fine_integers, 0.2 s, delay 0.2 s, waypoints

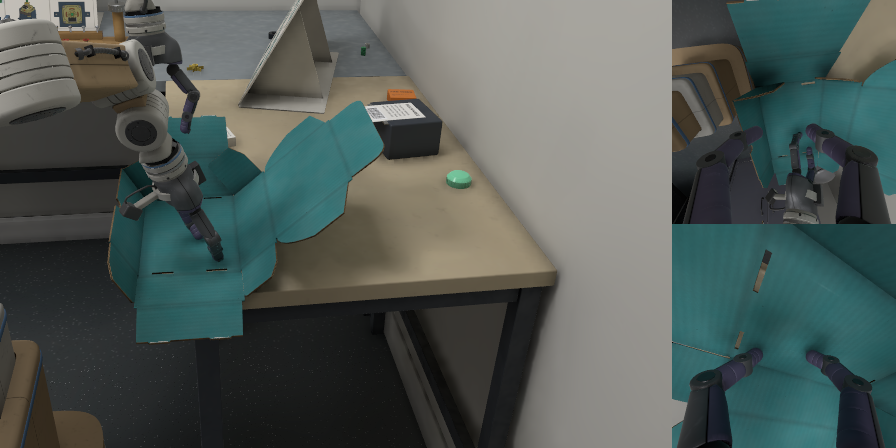R 488 -58 19, 32 14 -94, -40 92 1, 50, tips 0 -33 146, 0 33 146. L 431 96 144, 10 -17 -98, 99 -7 11, 50, tips 0 34 146, 0 -33 147. Base. Camera 479 -1021 636, 18 84 -52, 98 -18 5
48823,-5788,1887,-5708,27339,1106,4967,0,-3279,14570,0,3349,14638,43143,9556,14426,21616,20028,-664,4978,0,3365,14613,0,-3272,14653,0,0,0

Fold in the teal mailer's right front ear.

48759,-6018,381,-5796,27314,972,6162,0,-3842,14783,0,3904,14843,46654,4457,8087,21666,21116,-2092,4981,0,3397,14593,0,-3234,14657,-24,-2,-1
